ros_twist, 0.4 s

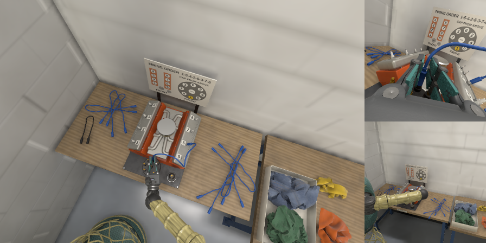R 718 190 217, 65 76 -3, 76 -65 1, 15. Base. Camera 638 -45 1303, 32 25 -91, 71 -70 6

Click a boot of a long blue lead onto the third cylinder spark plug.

twist: {linear: {x: -0.002, y: -0.001, z: 0.000}, angular: {x: 0.01, y: 0.01, z: 0.00}}
gripper: {position: 0.030}
cmd_vel: {linear: {x: 0.000, y: 0.000}, angular: {z: 0.000}}
